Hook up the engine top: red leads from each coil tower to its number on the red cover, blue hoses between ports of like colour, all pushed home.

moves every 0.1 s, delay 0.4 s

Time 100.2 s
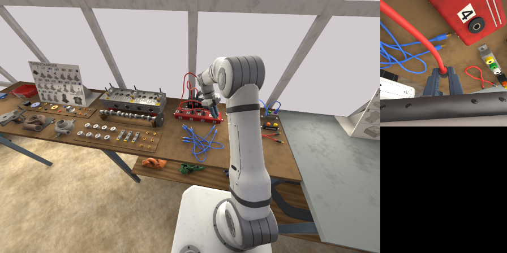C550 R539636387527590467579499562015e535540325 E510550

R500501544526518507500
R495500542528516505500
R487499540530514504500
R479498534531512502500
R474498526532511500500
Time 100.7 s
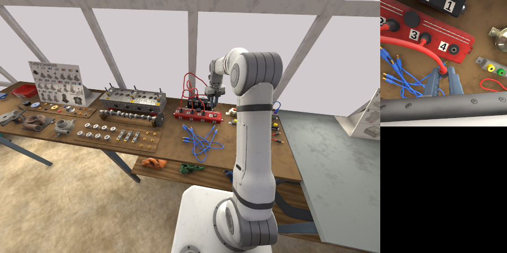C550 R537633408501600497597500523015e541538323 E510550

R472497518528508500500
R473497512520504500500
R475498509513502499500
R476499508511502500500
R466499513507501500500
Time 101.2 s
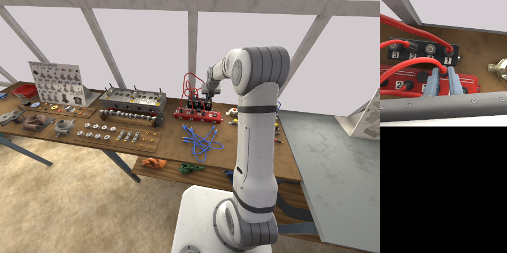C549 R527631427502584554600499497015e536533317 E510550

R454499519
R460503525501500500500
R475507526
R490505518
hold
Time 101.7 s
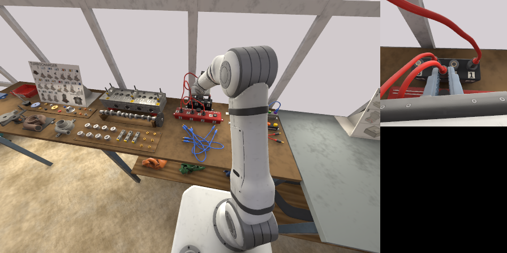C549 R512630432504575566600500495015e527536319 E510550

R499499501
hold
hold
hold
hold
